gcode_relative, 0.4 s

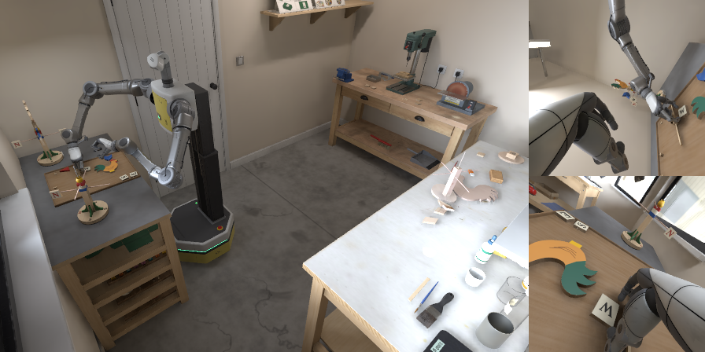R 630 -282 884, 0 0 -100, 21 98 0, 32, tips 14 17 124, 17 84 125, 7 47 80, -11 43 71. L 555 -15 1104, 69 -33 -64, -13 82 -56, 12, tips 16 -30 122, 18 -71 124, 7 -47 80, -11 -44 71. Base. Camera 750 1804 2081, -50 -63 -59, -78 62 0

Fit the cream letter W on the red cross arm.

T1 G91 G1 X0.5 Y0.4 Z-9.2
T2 G91 G1 X0.0 Y0.0 Z0.0 A0.0 B0.0 C0.0 S12.6
